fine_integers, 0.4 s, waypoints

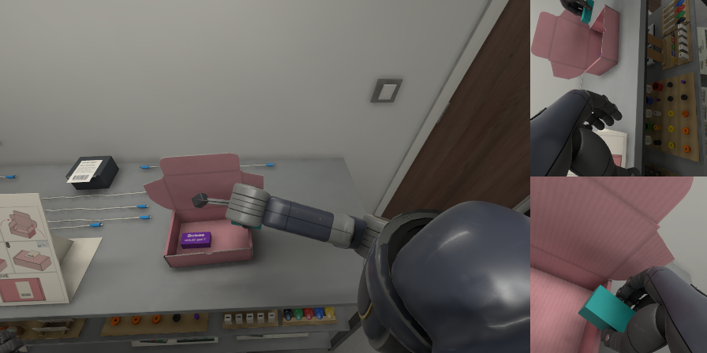R 453 -206 973, 3 4 -100, 80 -60 0, 31, tips 17 24 124, 20 70 125, 4 69 125, -12 67 121, -27 84 111. L 403 349 981, 42 7 -91, -17 99 0, 67, tips 15 -6 124, 21 -87 125, 4 -87 125, -12 -88 121, -27 -88 109. Base. Head -32 45. Camera 101 -42 1523, 60 -37 -71, -53 -85 0
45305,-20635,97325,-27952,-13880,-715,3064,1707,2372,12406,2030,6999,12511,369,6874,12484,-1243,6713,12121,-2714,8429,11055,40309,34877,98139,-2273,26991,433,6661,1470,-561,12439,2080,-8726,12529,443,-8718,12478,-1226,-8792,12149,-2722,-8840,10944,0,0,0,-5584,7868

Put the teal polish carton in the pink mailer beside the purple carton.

49017,-14967,93773,-26393,-16516,-658,1614,1707,6573,10506,2006,4419,11603,399,5557,12011,-1176,6173,11950,-2779,8777,10937,40342,34881,98154,-2268,26987,429,6650,1477,-572,12442,2077,-8745,12528,445,-8736,12480,-1223,-8810,12149,-2744,-9018,10965,6,2,2,-5575,7865
